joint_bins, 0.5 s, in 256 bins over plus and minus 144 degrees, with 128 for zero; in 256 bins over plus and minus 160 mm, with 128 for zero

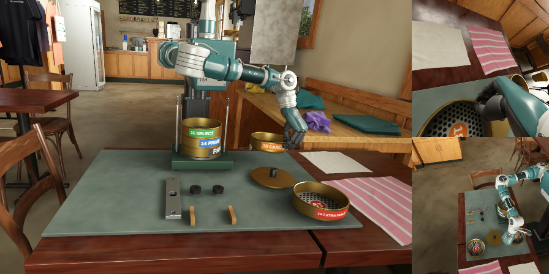R joints 90 -1 -100 89 71 -69 58, 460 209 96, -20 -18 -96, 78 56 -27, 0, tips 16 40 123, 20 52 126, 4 51 124, -12 45 120, -28 49 109. Torso joints 624. Base. Camera 1225 -332 412, -90 27 -33, 27 96 6

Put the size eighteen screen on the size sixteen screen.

134 131 133 132 134 124 126 1 127 127 129 127 127 127 128 128 128 128 129 129 128 128 128 129 128 128 128
